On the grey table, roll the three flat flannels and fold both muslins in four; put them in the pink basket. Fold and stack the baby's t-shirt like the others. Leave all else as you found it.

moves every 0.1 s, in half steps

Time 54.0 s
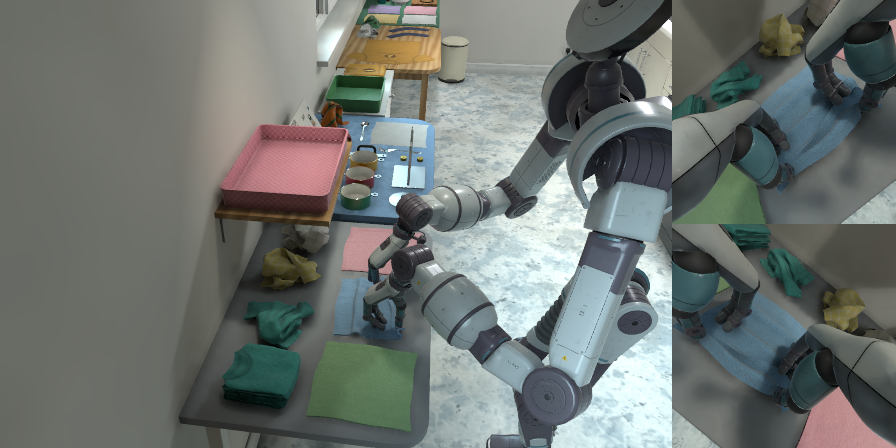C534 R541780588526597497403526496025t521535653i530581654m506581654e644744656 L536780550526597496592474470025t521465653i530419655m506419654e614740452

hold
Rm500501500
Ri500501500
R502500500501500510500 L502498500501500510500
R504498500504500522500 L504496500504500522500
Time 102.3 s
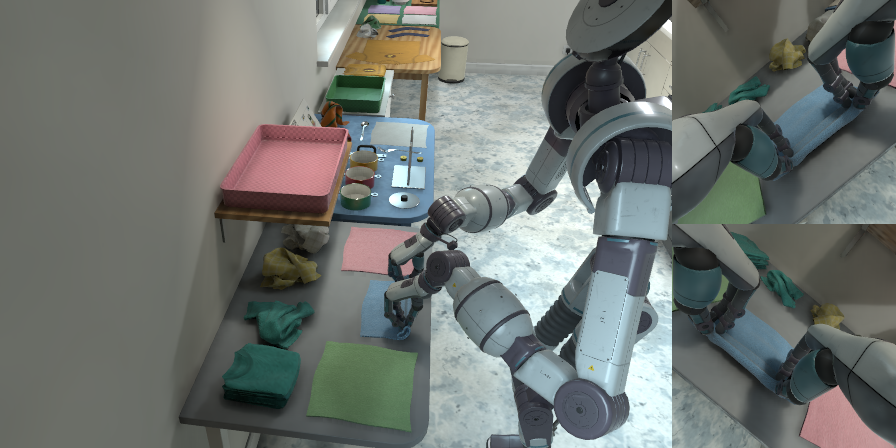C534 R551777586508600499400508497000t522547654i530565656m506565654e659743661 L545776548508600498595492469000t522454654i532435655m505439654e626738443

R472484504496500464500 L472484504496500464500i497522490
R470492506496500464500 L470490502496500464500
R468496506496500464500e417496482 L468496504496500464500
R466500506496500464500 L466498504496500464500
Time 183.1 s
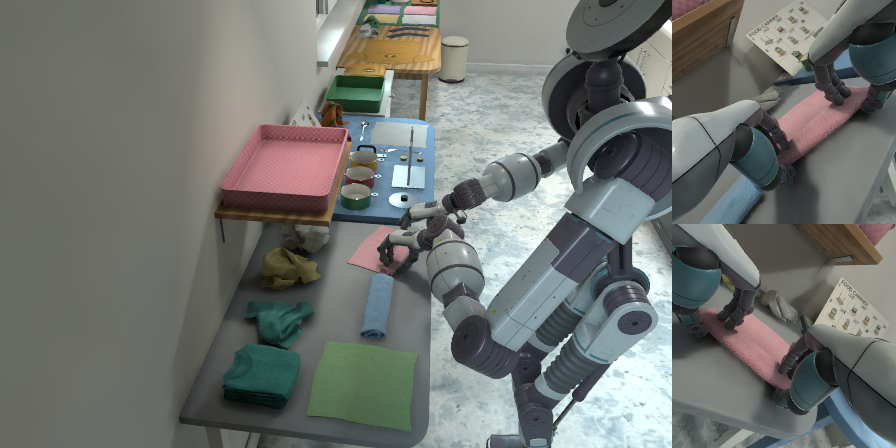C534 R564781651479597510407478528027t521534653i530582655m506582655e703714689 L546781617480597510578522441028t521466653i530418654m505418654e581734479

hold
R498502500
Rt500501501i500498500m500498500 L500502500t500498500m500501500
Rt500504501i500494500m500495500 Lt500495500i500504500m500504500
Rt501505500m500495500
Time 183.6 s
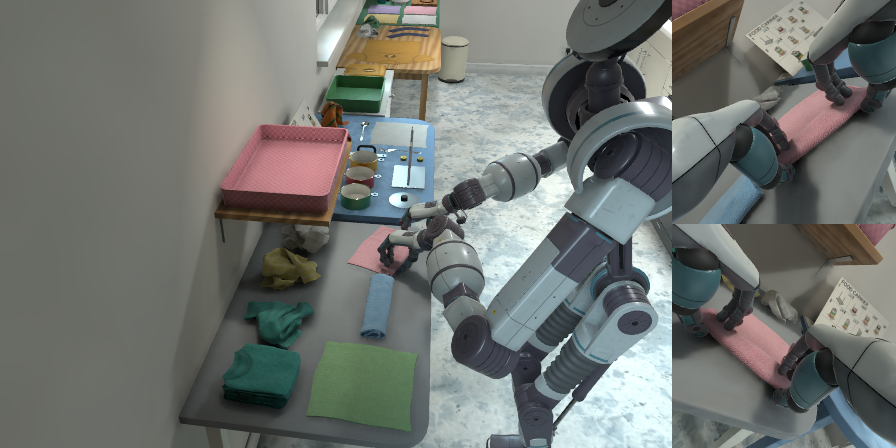C534 R564781651480597510407478528022t521536654i530579655m506579655e703714689 L546781617480597510578522441023t521463653i530420654m505420654e581734479

Rt501506500i500494500m500495500 Lt500496500i500504500m500504500
Rt500506500i500494500m500495500 Lt500497500i500504500m500505500
Ri500493500m500495500 Lt500497500i500504500
Rt500505500i500493500m500494500 Lt500497500i500505500m500505500
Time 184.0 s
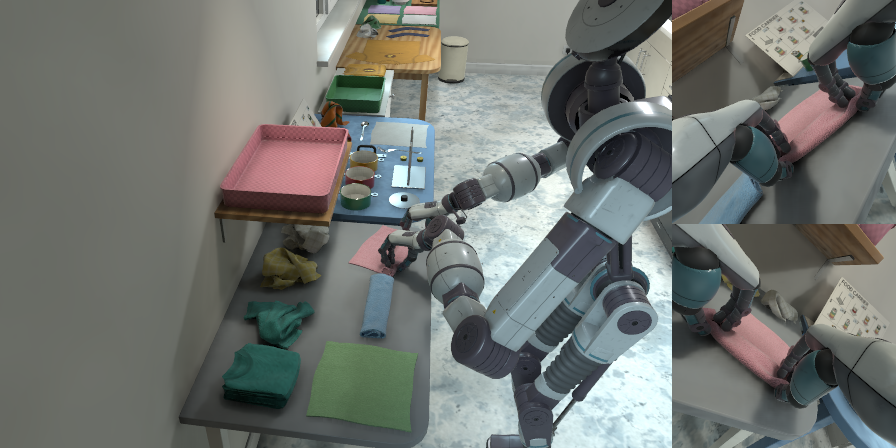C534 R564782651480597510407478528010t521542654i530572656m506573655e703714689 L546781617480597510578522441014t521459653i530424655m505425654e581734479

Rt500505500i500492499m500494500 Lt500496500i500505500m500505500
Rt500506500i500491499m500494500 Li499505500m500505500
Rt500506499i500491498m500493499 Lt500496500i499506500m500505500
Rm500493499 Lt500496500i500506500m500506500
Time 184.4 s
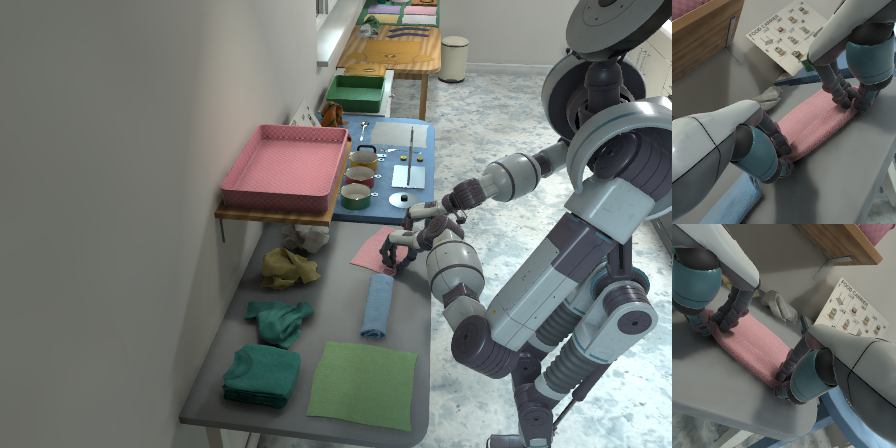C534 R564781651479597510407477528002t522544654i530566656m506568656e703714689 L546781617480597510578522441007t521456653i530429656m505429655e581734479

Ri500496499m500497499 Lt500495500i500508499m500506499
Rt500516495i499489496m501494497 Lt500494500i500509499m500507499
Rt502528489i499481492m501491494 Lt499498499i500504499m501507499
Rt503536485i498476489m501488493 Li500503498m501507499
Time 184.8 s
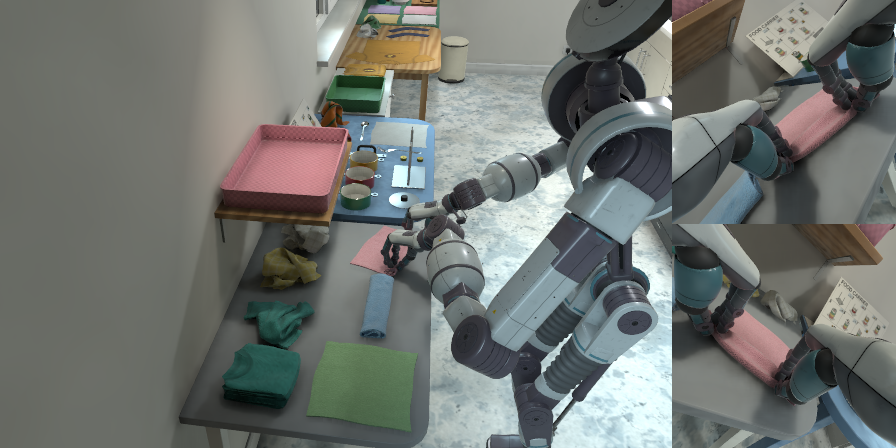C534 R564781651479597510407477528000t523546654i532565655m506566654e703714689 L546781617480597510578522441002t522457654i530434656m506435656e581734479

Lt501484495i499513495m501505497
Rt502534485 Lt502471490i499518492m501507495
Lt504461485i499523490m501510494
hold
hold
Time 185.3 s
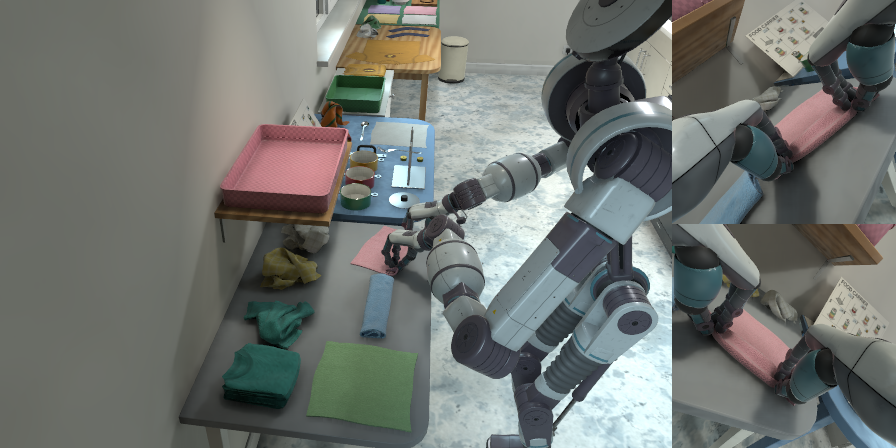C534 R564781651479597510407477528000t523547654i532565655m506565654e703714689 L546781617480597510578522441000t522455654i529435656m507438654e581734479

Li499525489
hold
hold
R506500500500496496500 L510502497500496498500
R512500499500492494500 L522500494498492496500
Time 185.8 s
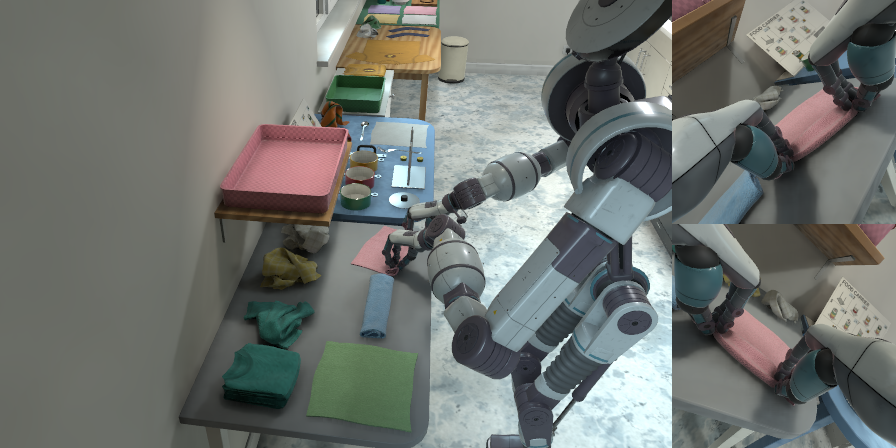C534 R565781651481598510406479526000t523547654i532565655m506565654e703714689 L547780616481598510579521442000t523454654i532435656m507438654e582734479

R516498501498490494500 L530500494498490494500
R518498499498490494500 L530500494498490494500e511510509
R518498499498490494500 L530498494498490494500
R516498499498490494500 L530498494498490494500
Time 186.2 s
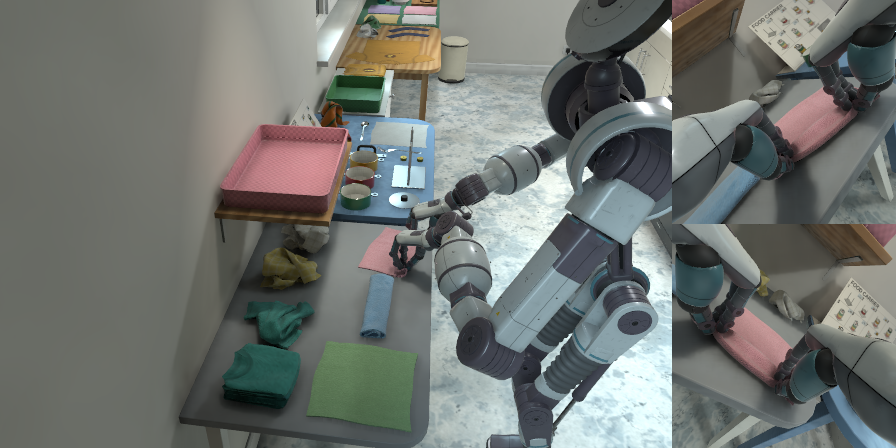C534 R569781651484598507404483520000t524547654i532565655m506565654e702707695 L554780615484598507584517448000t523454654i532435656m507438654e585736480

R514496499498490494500 L530498494498490494500
R514496499498490494500 L528498494496492494500
R510498499498494496500 L518498497496494496500
hold
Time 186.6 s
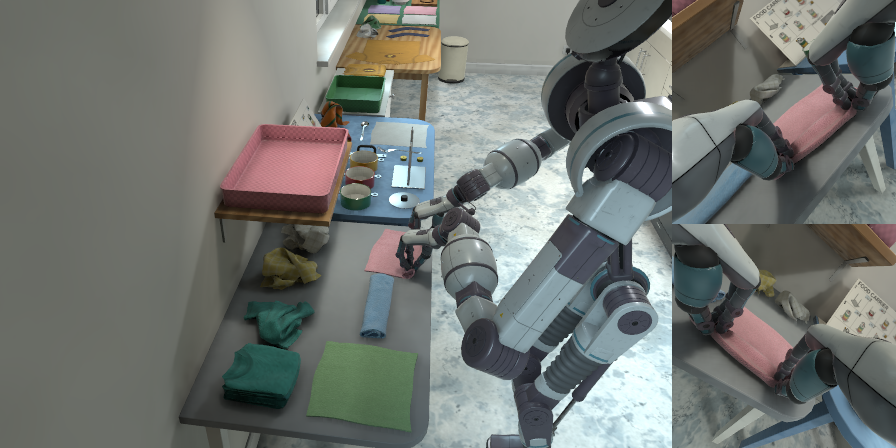C534 R571780651486599505402486515000t524547654i532565655m506565654e701701700 L558780614487599504587514452000t523454654i532435656m507438654e588739482

hold
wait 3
L500502500
L500502502
hold
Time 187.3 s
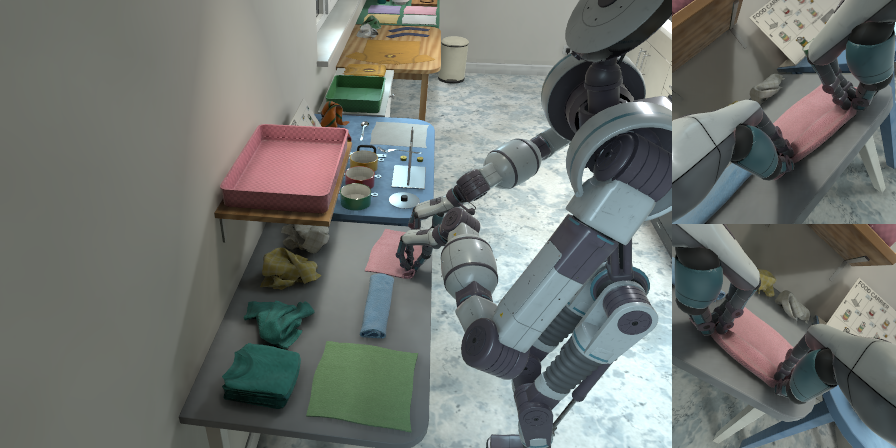C534 R571780651487599505402486515000t524547654i532565655m506565654e701701700 L558780614487599504587513452000t523454654i532435656m507438654e588739482

L500502500
hold
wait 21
R496494500495500488500 L496496502497500488500
R492488503492500476500 L492490503492500476500e475488518
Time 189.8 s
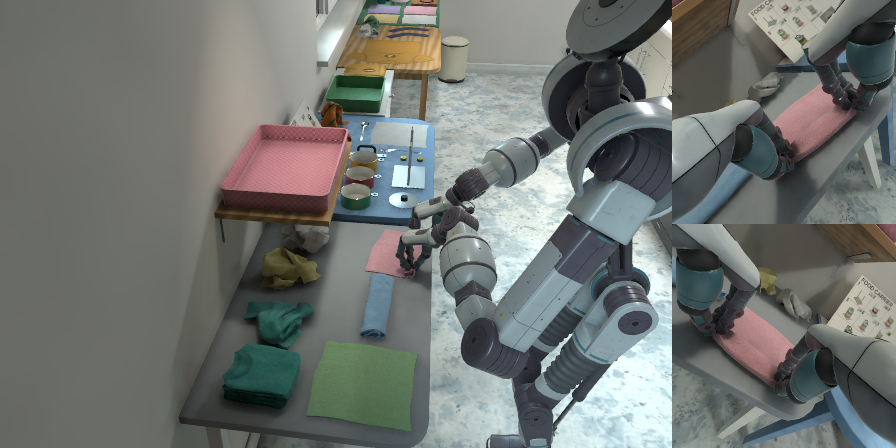C534 R571780650491600503402491516000t524547654i532565655m506565654e700700702 L558779614492600503587509452000t523454654i532435656m507438654e588739483

R488484505490500469500 L488484505490500471500e468484524
R488488505490500469500 L488486505490500469500e470484528
R484486507488500469500 L484486505490500469500
R478484507488500469500 L478484507490500469500
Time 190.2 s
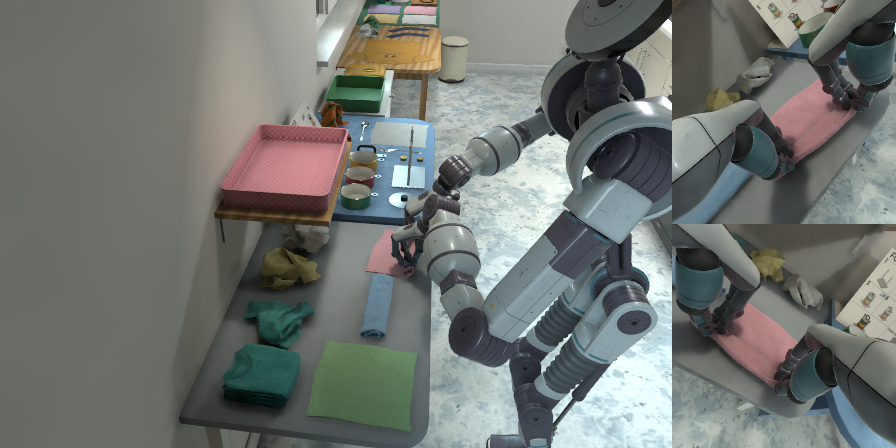C534 R569777651512599496402513515000t523547654i532565655m506565654e686695709 L556777614513599495587487452000t523455654i532435656m507438653e582736488

R475484510490500469500 L474486508490500469500
R473488510490500469500 L473490510490500469500
R469494512488500469500 L469494510490500469500
R465498512488500469500 L467498512490500469500
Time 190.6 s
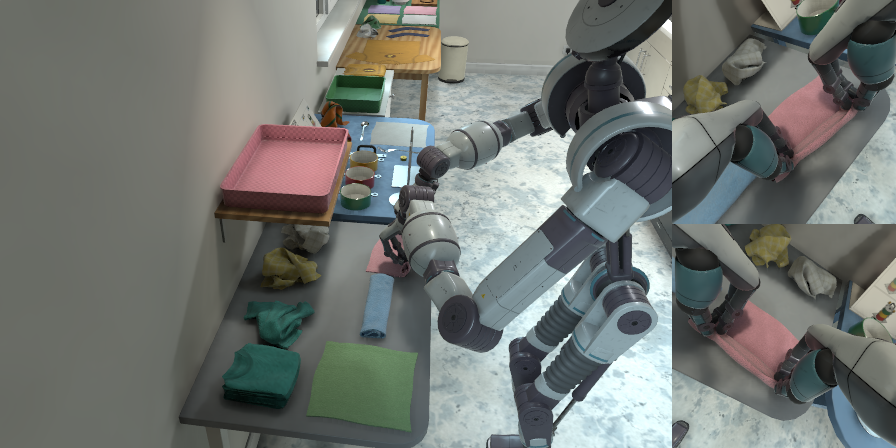C534 R564775653534593488407535513000t523547654i532565655m506565654e673697710 L552775616534593488581464454000t523455654i532435656m507439653e576733496

R465500512490500469500 L465500512490500469500
R463502513490500469500 L463502513490500471500
R465508510490500471500 L465508510490500473500
R467512510490500473500 L469512510490500475500
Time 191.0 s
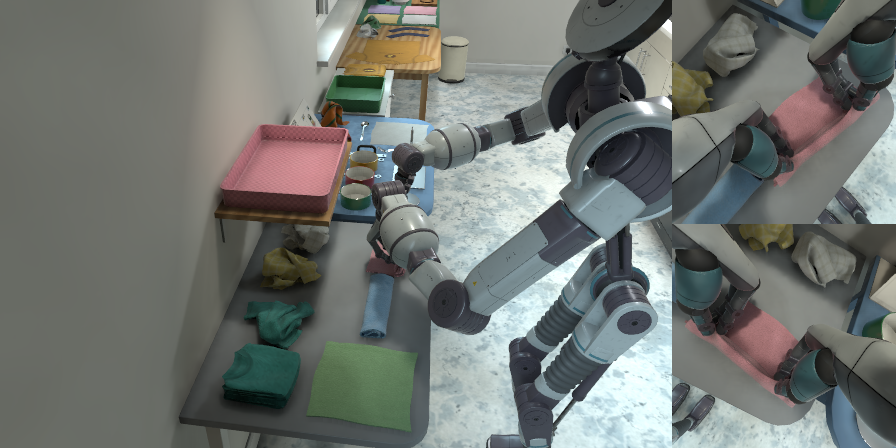C534 R558776655553583482417555510000t523547654i532564655m506564653e659704706 L545775618552583482572445457000t523455654i532435656m507439653e571729506

R471514510492500474500 L471516510492500474500
R473514510492500476500 L473514510492500476500
R482510505495500486500 L482510507495498484500
Le490492507
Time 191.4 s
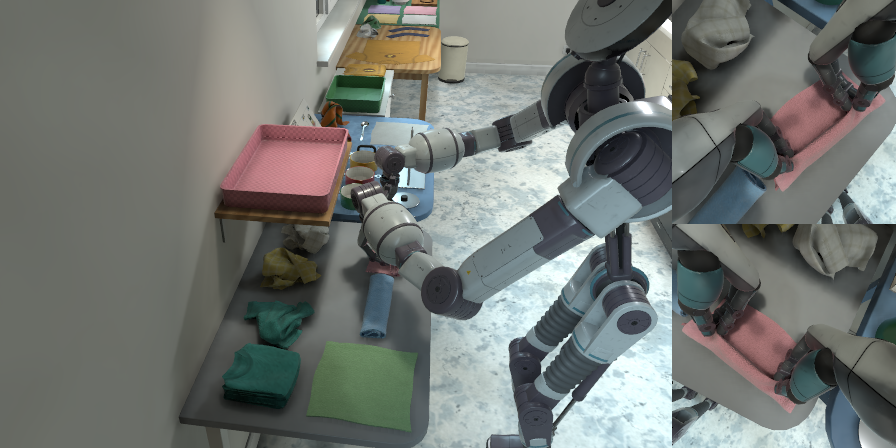C534 R554778657563574478425566507000t523547654i532564655m506564653e648708702 L541778620564574478563433460000t523455654i532435656m507439653e569726515

hold
hold
hold
hold
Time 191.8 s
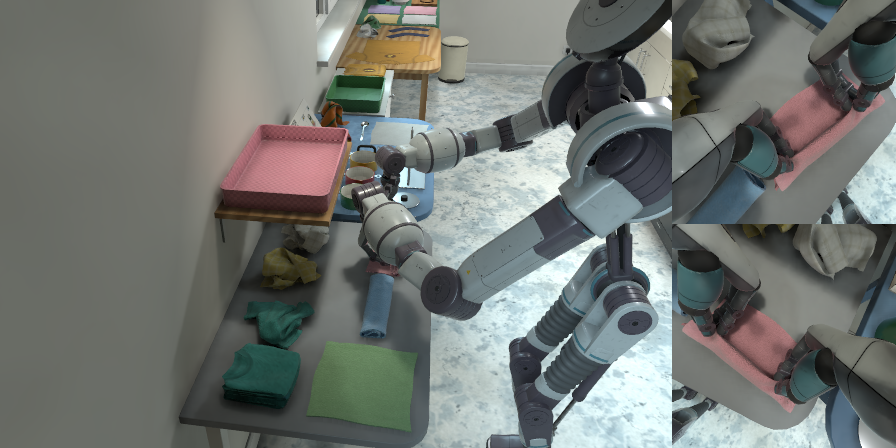C534 R554778656563575478425565507000t523547654i532564655m506564653e648708702 L541777620563574478564434460000t523455654i532435656m507439653e568725514

hold
hold
hold
R500500500
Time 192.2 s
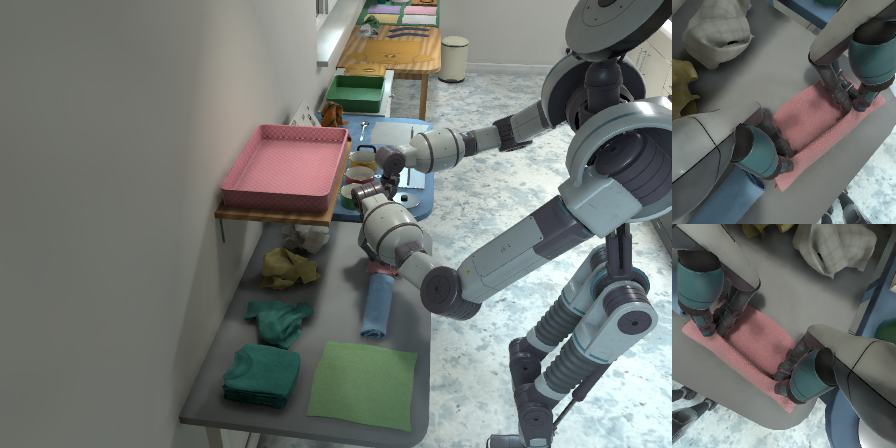C534 R554778656563575478425565507000t523547654i532564655m506564653e648708702 L541777620563574478564434460000t523455654i532435656m507439653e568726514

hold
L498500500
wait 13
Rt502533486i496478490m500492496 Li497524489m500507496
Rt501524490i497486493m500496497 Lt502473490i497516493m499502498
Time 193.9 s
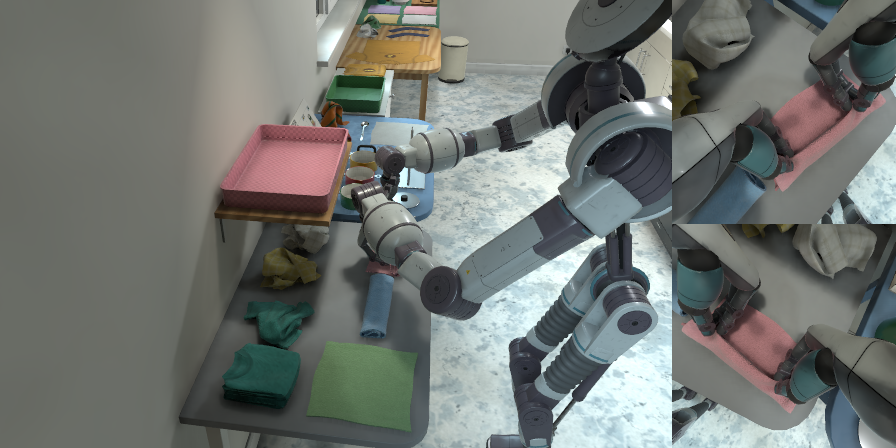C534 R554778656563575478425565507000t523547654i532564655m506564653e648708702 L541777620563574478564434460000t522455654i531435656m507439653e568725514

Rt499507496i498503499m500506500 Lt500492496i499500498m499492500
Rt499494499i498511500m501512501 Lt500505499i500490500m500485502
Rt499491500i498512500m500511502 Lt500507499i501486500m500486501
Rt499490501i499510499m500508501 Lt500508500i500490499m500490501
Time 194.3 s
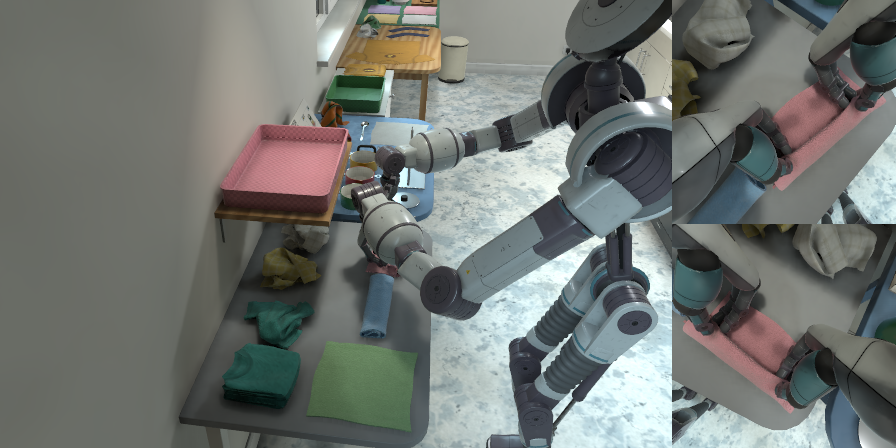C534 R554778656563575478425565507012t522543653i530574655m506575654e648708702 L541777620563574478564434460011t521458653i530425655m506426654e568725514

Rt499496501i500503500m500503501 Lt500504500i500497499m500497500
Rm500499500 Lt500501500
Rt500501500 Li500502500
Ri500499500
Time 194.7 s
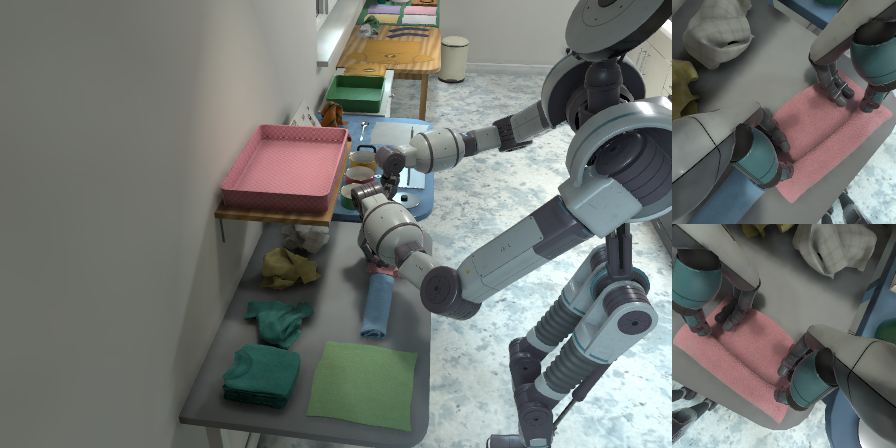C534 R554778656563575478425565507018t521538654i530577655m506577655e648708702 L541777620563574478564434460018t521461653i530423654m506423654e568725514

hold
hold
R494500502502500504500 L494500502502500506500
R486498505505500510500 L488498505505500512500
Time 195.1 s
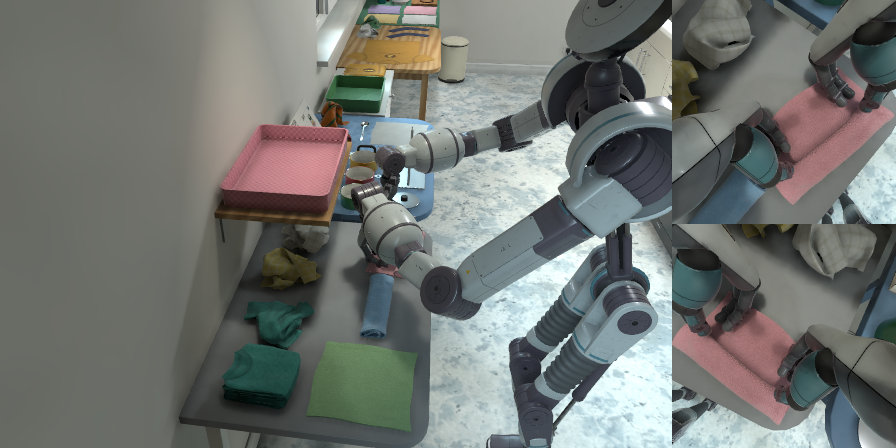C534 R554778657562575479424565508017t521539653i530577655m506576655e648708702 L541777620563575479564435460018t521461653i530423655m506423654e568725514

R484498505505500514500 L484498505505500514500
R484498505505500516500 L484498505505500514500
R486498505505500516500 L484500503505500516500
R486496505505500518500 L486498503505500518500
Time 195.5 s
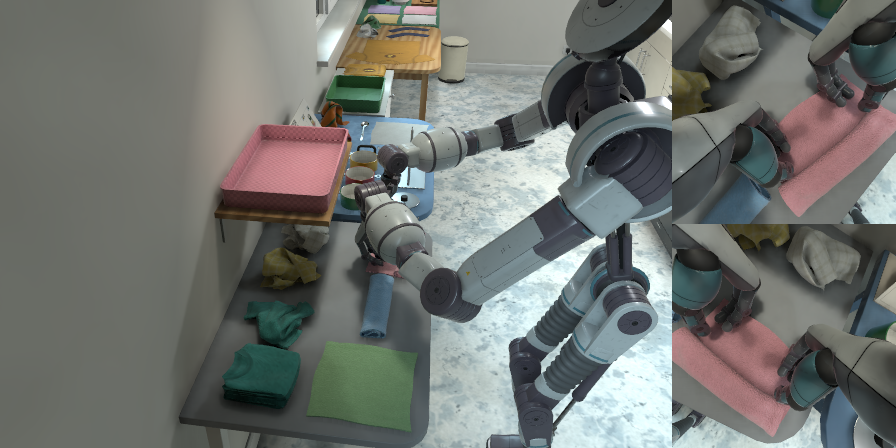C534 R550778658554582481418556510017t521539653i530577655m506576655e650708703 L537777621555582482571443458018t521461653i530423655m506423654e567725512

R486496505505500518500 L486496503505500520500
R488496505507500520500 L488494505507500520500
R494490502507500522500 L494488502507500522500
R500482500508500524500 L500482500507500522500
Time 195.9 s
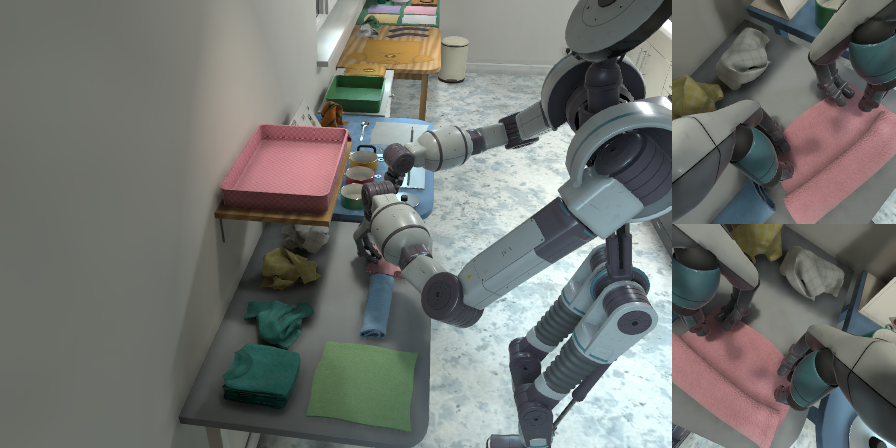C534 R547777659543589485411544512017t521539653i530577655m506576655e655706704 L534776622543589486578456455018t521461653i530423655m506423654e568726508

R504476500508500524500 L502476500508500524500
R504478498507500522500 L504478500507500522500
R502486498505500514500 L504486500505502514500
hold
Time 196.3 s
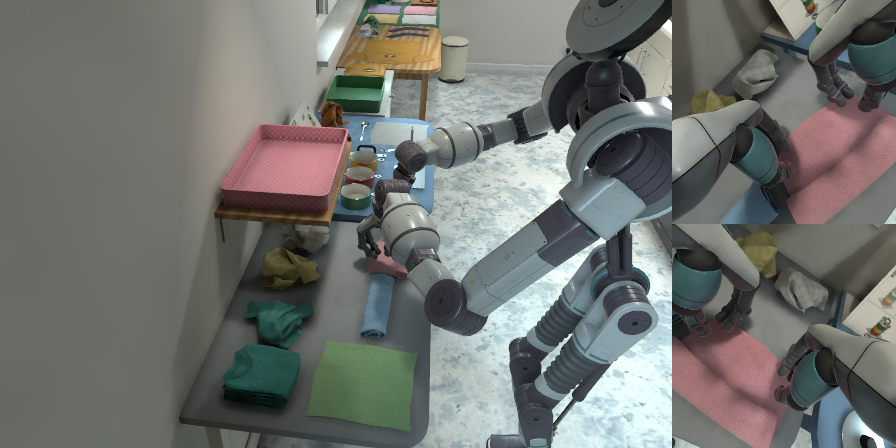C534 R547773659529595490406531514017t521539653i530577655m506576655e661703707 L534772622529595490583469453018t521461653i530423655m506423654e569727504

L498500500500500500500
R500502500 L498502500
R504500498500500502500t500499500i500501500m500502500 L504500500500500502500t500503500i500497500m500498500
R526500492503498512500t500495500i500505500m500505500 L526502492503500512500t500505500i500494500m500495500
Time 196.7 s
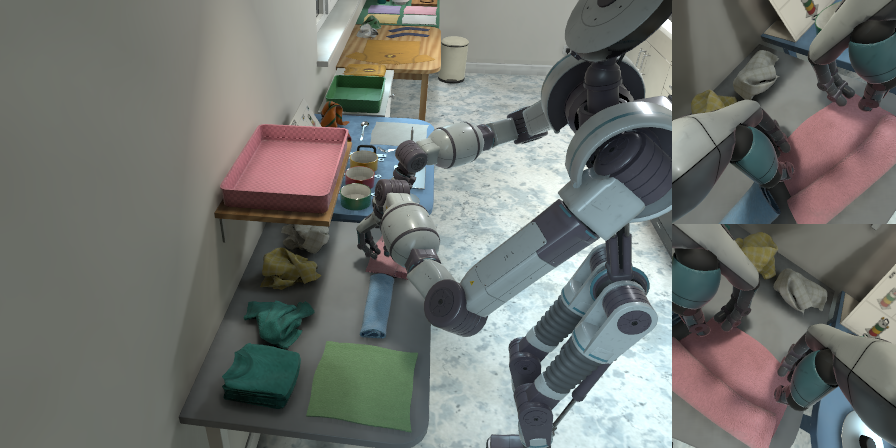C534 R547773659529595490406530514018t521539653i530577655m506577655e662703707 L534772622529595490583470453019t521462653i530423655m506422654e569727503

R547502485507498522500m500505500 L547502483507498522500i500495500
R561504478510498527500 L564502476510498527500e536526445
R560502476510498527500 L564500476510498529500e536524447
R555504480508498526500m500501500 L557504480508498528500e535520455
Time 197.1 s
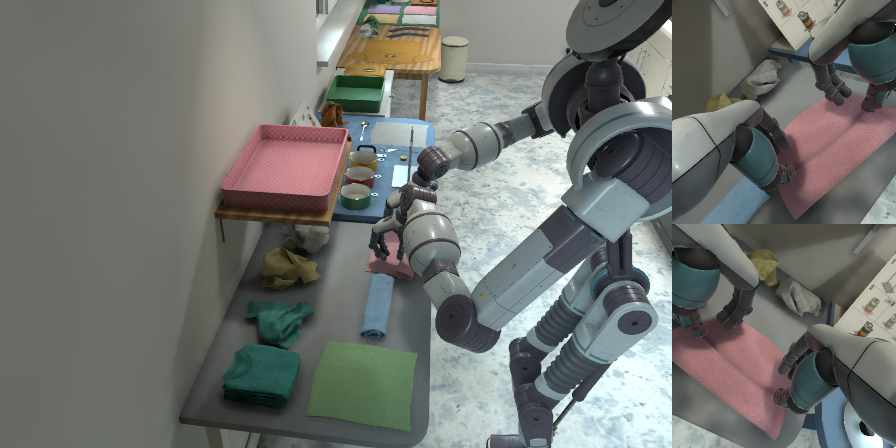C534 R557773655512599496402513514027t521534653i530582655m506582655e676698709 L544773618512599496587488453027t521466653i530418655m506418654e575732494

R545508485508498524500e566480501 L547510485508500524500
R541508487508500524500e564488494 L541508487506500524500
R541510485508500524500 L543508487506500522500
R543508485508500524500 L543506487508500524500
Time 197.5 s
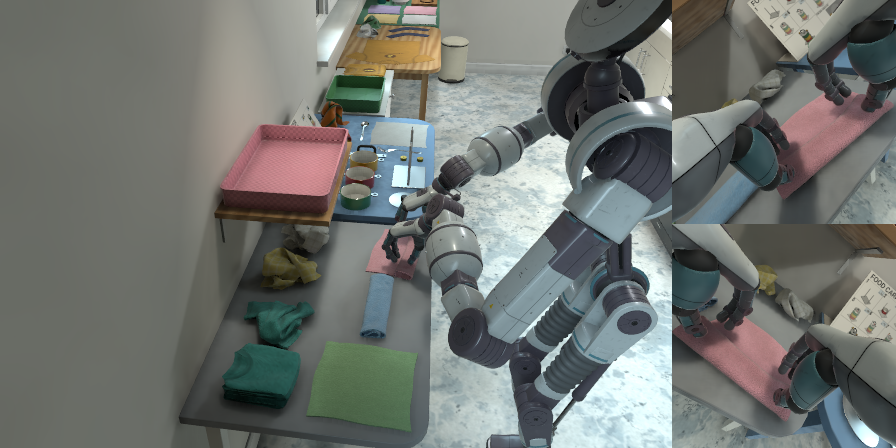C534 R565774653495600501401495514028t521534653i530582655m506582655e690695708 L553774616495600501588505453028t521466653i530418655m506418654e582736487

R541510485507500522500 L541508487507500522500
R530514492505500518500 L527514490505500518500
R512518497505500512500 L512518495503500510500
R502524500502500506500 L504524500500500506500
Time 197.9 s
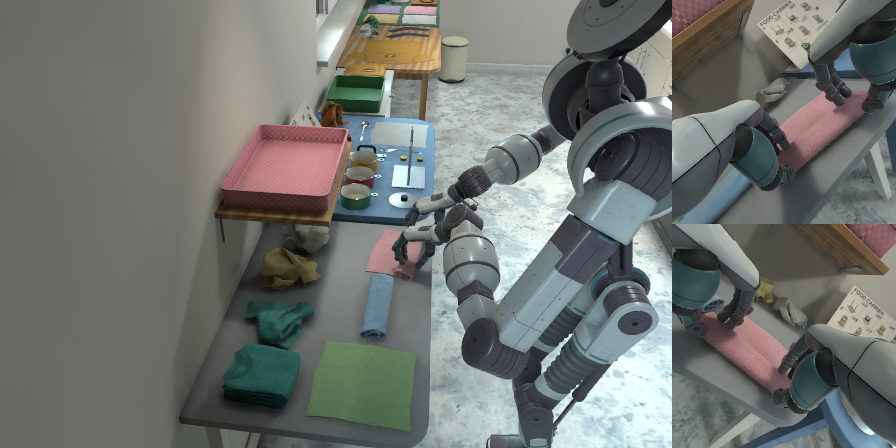C534 R571777651483598505402482513028t521534653i530582655m506582655e702698702 L558776614483598506587517454028t521466653i530418655m506418654e588739482

R500524500502500506500 L502524502500500506500
R504522500502500506500 L502522500502500506500e506502494
R506518500502500506500 L504518498502500506500
R504512500
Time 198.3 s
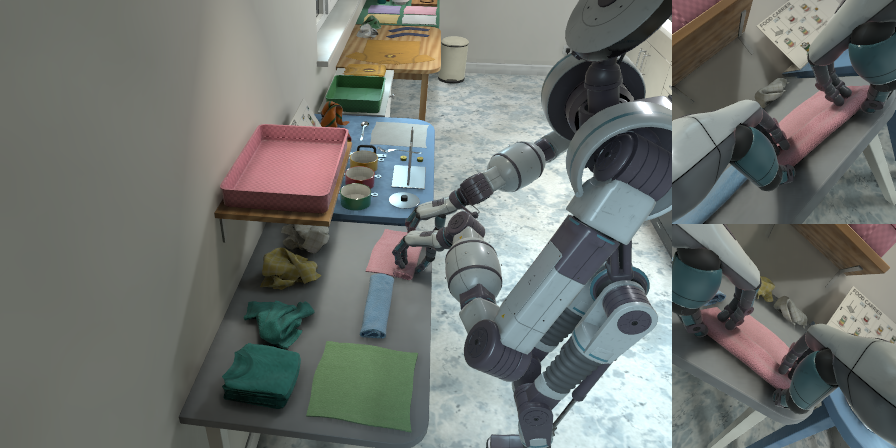C534 R571781651479598507403479513028t521534653i530582655m506582655e705702698 L558780614479598507586521454028t521466653i530418655m506418654e590739481

L502506500500500502500
hold
hold
Rt500502500i500497500m500498500 Lt500499500i500501500m500501500
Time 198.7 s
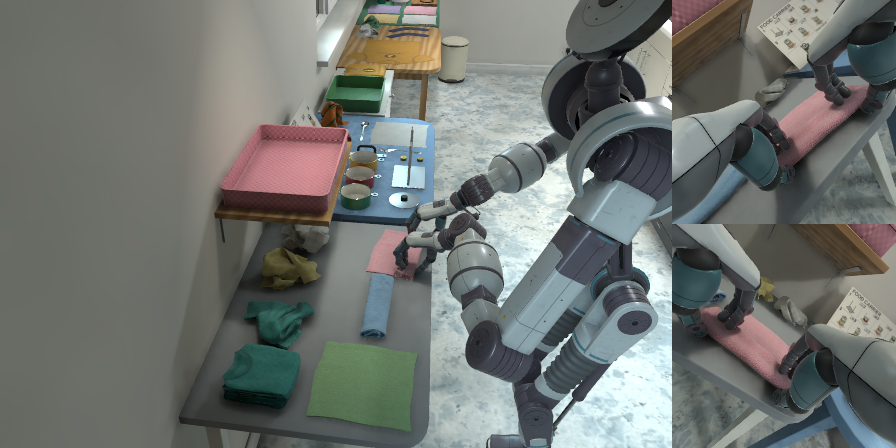C534 R571781651479598507403478513027t521534653i530582655m506582655e706702697 L559781614479597507586522454027t521466653i530418655m506418654e590740481

Rt500505500i500494500m500495500 Lt500496500i500505500m500504500
Ri500494500m500495500
Rt500505500i500493500m500495500 Li500505500m500504500
Rt500504500i500493500m500495500 Lt500497500i500505500m500504500
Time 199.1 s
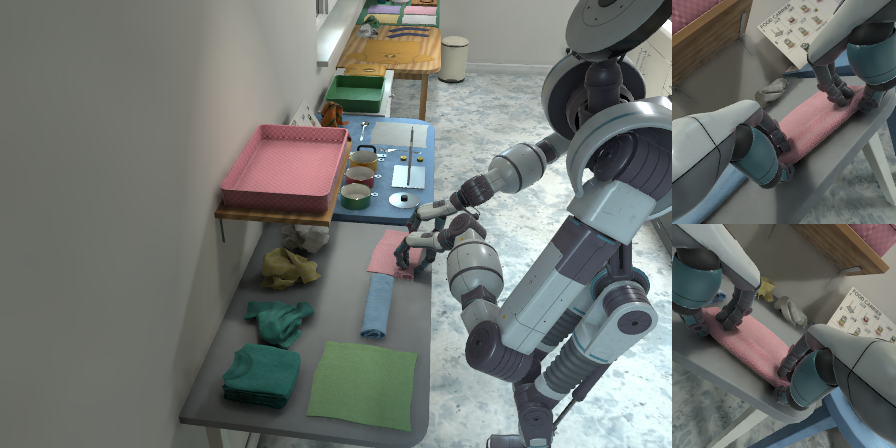C534 R571782651479597507403478513015t521540653i530575655m506577655e706703697 L559781614479597507586522454019t521462653i530422655m506422654e590740481

Rt500504500i500493500m500494500 Li500506500m500504501
Rt500505500i500492499m500494500 Lt500497500i500506499m500505500
Rt500505500i500492499m500494500 Lt500497501i500507500m500505500
Rt500505500i500492499m500494499 Lt500497501i500506500m500506500
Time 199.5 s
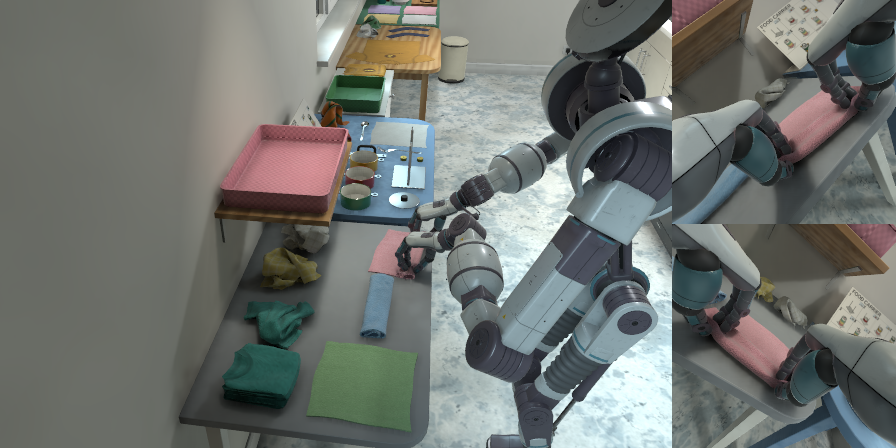C534 R571781651479597507403478513004t522544654i530568656m506570655e706703697 L559781614478597507586522454010t521459653i530428655m506428655e590740481

Rt500505500i500492499m500494499 Lt500496500i500506500m500505500
Rt500507500i500496499m500494500 Lt500494500i500508499m500506500
Rt500503499m500494500 Lt500493500i500509499m500506500
Rt500505498i500496498m500497499 Lt500493499i500504498m500506499
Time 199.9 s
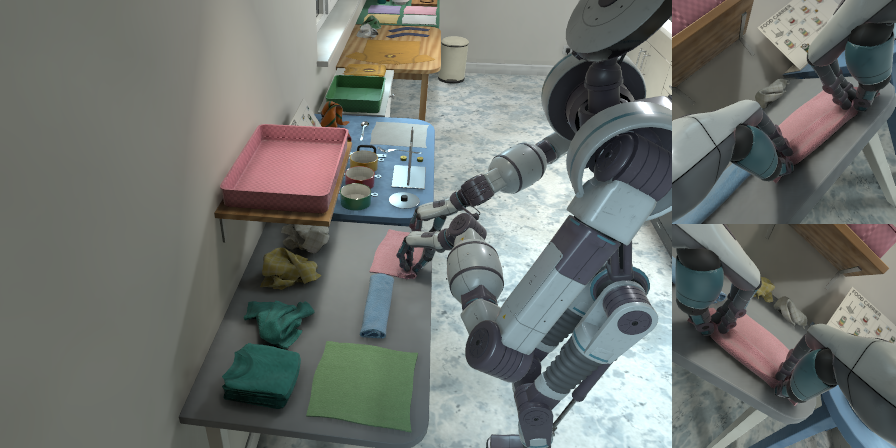C534 R571781651479597507403478513001t522545655i530567656m505565656e706703697 L559781614478597507586522454002t521456655i531433656m506433656e590740481

Rt501517495i499486496m501495497 Lt500495499i499504499
Rt502529490i499479492m501492495 Lt501484495i499512496m500506497
Rt504537485i498474489m501489494 Lt503473490i498521492m501509495
Lt504464485i498526489m501512494
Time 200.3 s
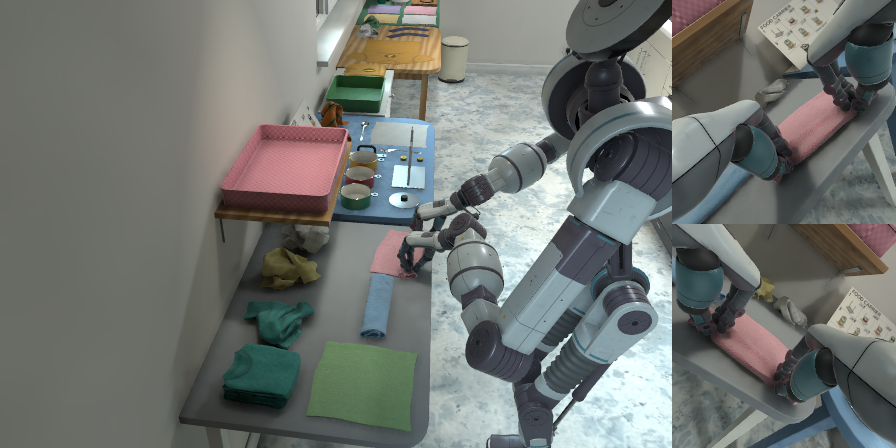C534 R571781651479597507403478513000t522547654i533564656m506564654e706702697 L559781614478597507586522454000t520455654i528434656m506436654e590740481

Lm501511494
Li500525489
Lt504464485i498525489m501510495
Ri497475489
hold
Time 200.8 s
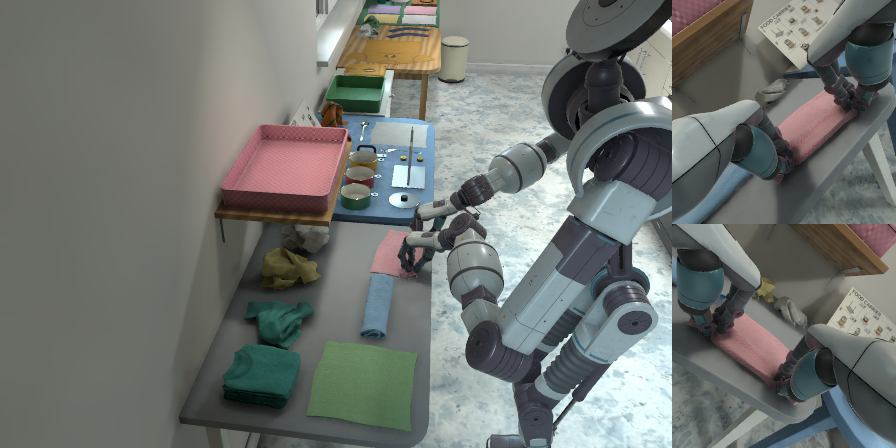C534 R571781650479597507403478513000t521547654i530564655m505563654e706702697 L559781614478597507586522454000t521455654i530436655m506438654e590740481

Lt504463484
Rt504536484
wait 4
R494496502497500490500 L494496500495500490500
R492488505495500480500 L492490501493500478500
R488482507492500472500 L488484503492500472500
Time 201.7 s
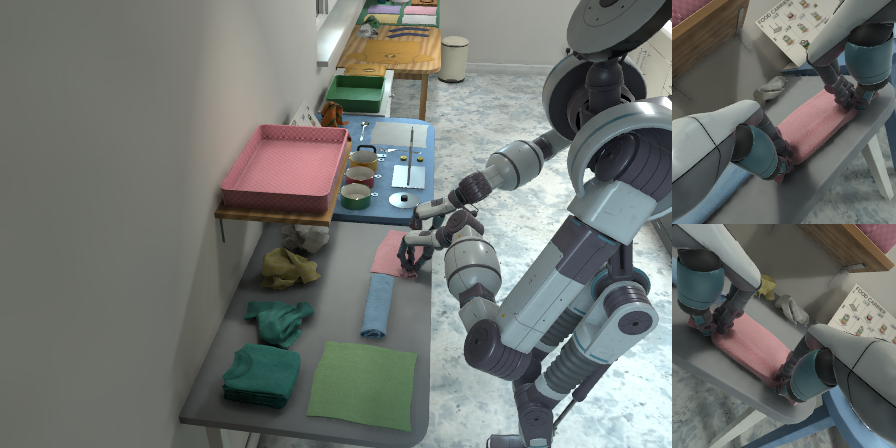C534 R571780651484599505402484513000t521547654i530564655m505563654e701700701 L558780614485599505587516454000t521455654i530436655m506438654e589739483

R490482505490500471500 L490482503492500472500e471486520
R492480503490500473500 L492480503490500473500
R494480502490500473500 L490480501490500473500
R486482505490500469500 L484484503490500469500
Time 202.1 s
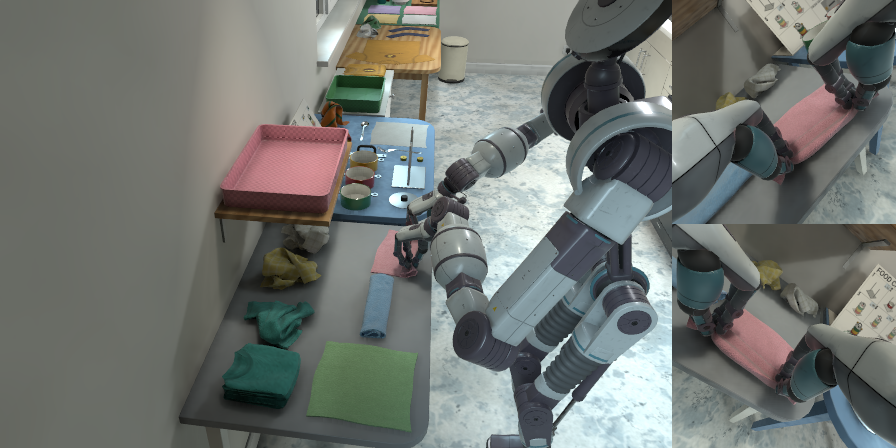C534 R570777651503600499401503514000t521547654i530564655m505563654e689694709 L557776614504600499588496453000t521456655i530436655m506439654e583737487

R475484510490500467500 L476484508490500467500
R469486512490500465500 L469486510490500467500
R471486512490500467500 L471486510490500469500e466480536
R482488507493500478500 L480490505495500480500
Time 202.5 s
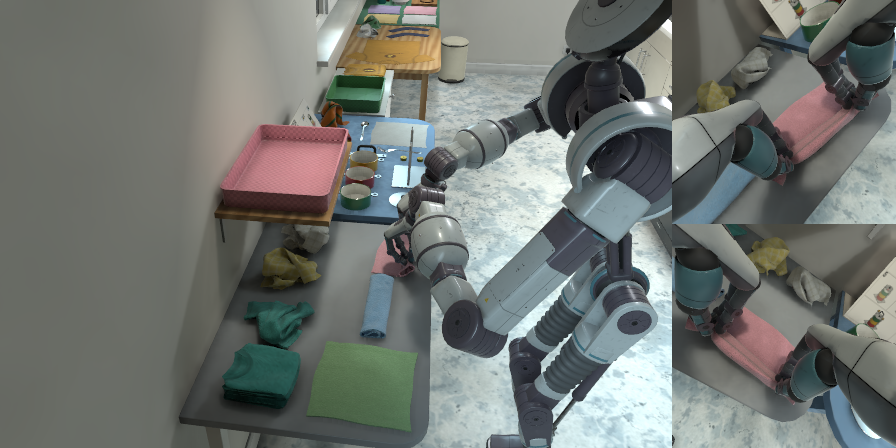C534 R565774653525596492404526513000t521547654i529564655m505563654e675694712 L553774615526596492585473455000t521456655i530437655m506439654e578734494

L492494503497500492500
hold
hold
R498500500
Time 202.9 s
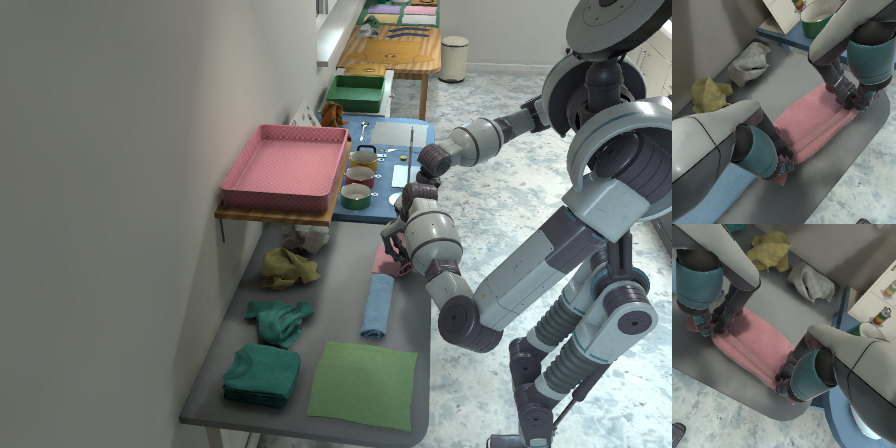C534 R565773653529595490405530513000t521547654i529564655m505563654e673694712 L553773616529595491584470455000t521456655i530437655m506439654e576733496

hold
R496502502500500498500 L496502500500500498500
R488500505497500490500 L486500503497500490500
R478500507495500482500 L476500506495500482500
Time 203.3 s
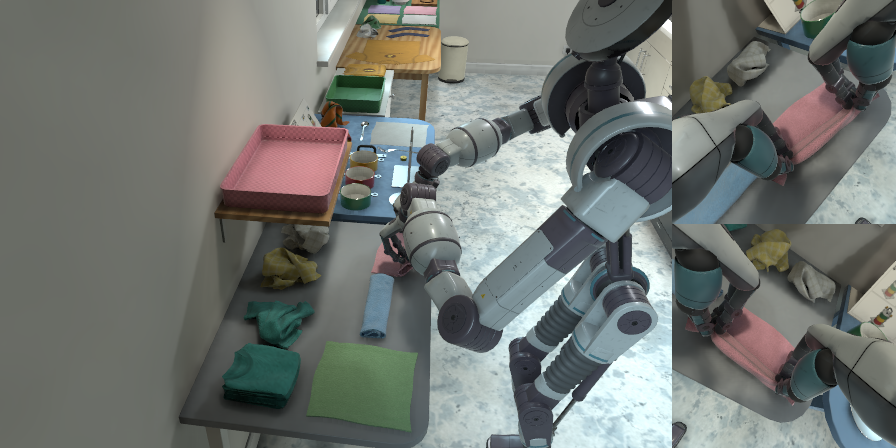C534 R564773653531594490406532512000t521547654i529564655m505563654e672695711 L552773616531594490583468455000t521456655i530437655m506439654e576732497

R469502510493500480500i499475489 L469502510495500480500
R467504512493500478500 L469504510494500478500
R469502510494500478500 L471502510493500478500
R471500510495500480500 L470500508493500480500
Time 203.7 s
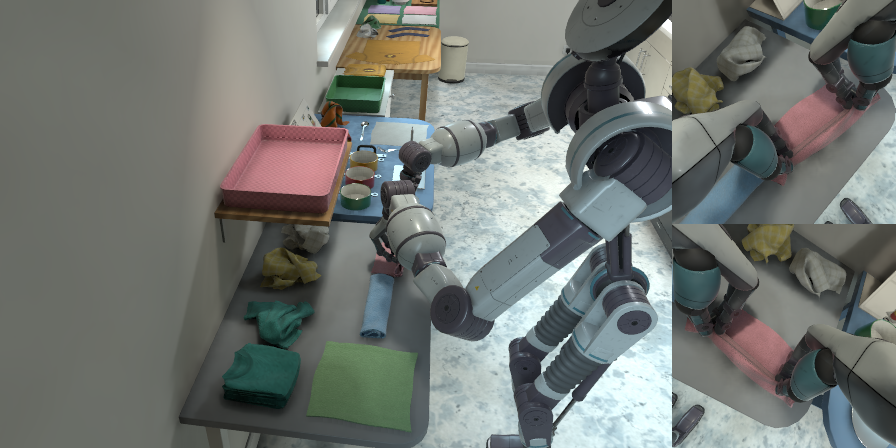C534 R558773655545588485412546511000t521547654i530564655m505563654e661701708 L546773618545588486577454457000t521456655i530437655m506439654e572730503

R473508510495500482500 L473508510495500482500
R473512510495500484500 L472514508495500484500
R475516510495500484500 L474516508495500484500
R474516508495500484500 L472514506495500486500
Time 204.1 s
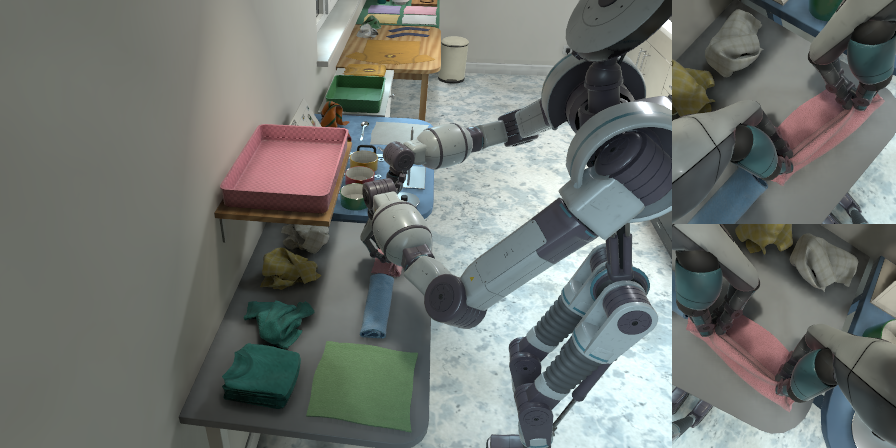C534 R553775656555582482418557508000t521547654i530564655m505563653e652705705 L541775619555581482571443459000t521456655i530437655m506439653e569727510

R475516510495500484500 L474516508495500486500
R476512508497498486500 L476514508497500486500
R486508505 L486510505
R496504500500500496500 L494504500500500498500
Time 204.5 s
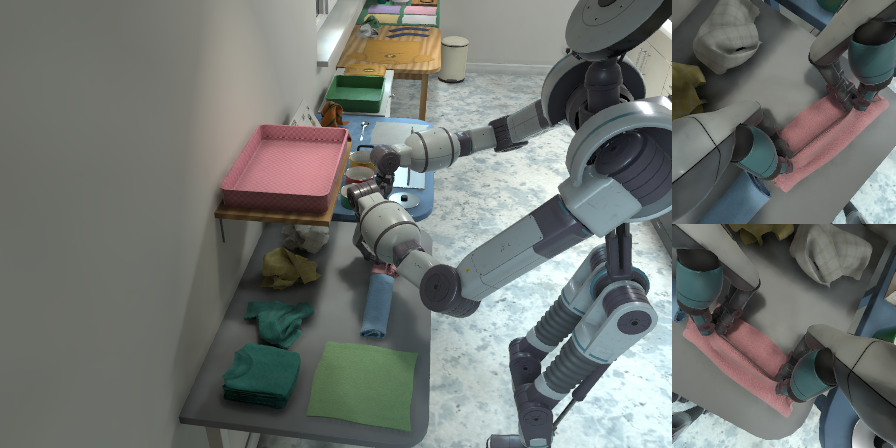C534 R549778658562576480424564506000t521547654i530564655m505563653e644708701 L537777621563575480565435461000t521456655i530437655m506439653e567725516

R500500500500500500500
R502498500
hold
hold
